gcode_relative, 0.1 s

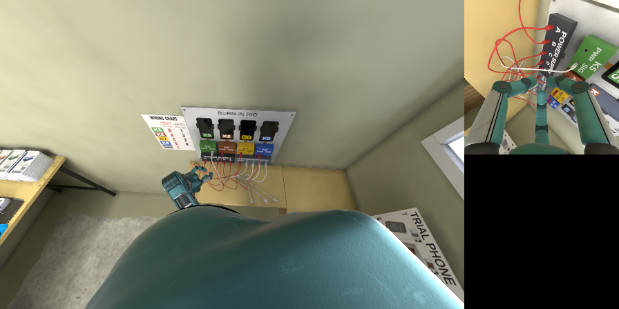R 452 -90 196, 38 -73 -57, 24 -52 82, 20, tips 0 -18 153, 15 9 152, -16 9 153. Base. Head -30 57. Camera 91 -34 909, 47 -27 -84, -49 -87 0

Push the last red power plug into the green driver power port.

G91 G1 X0.6 Y9.9 Z-6.0 A4.6 B-1.1 C-6.3 S19.3
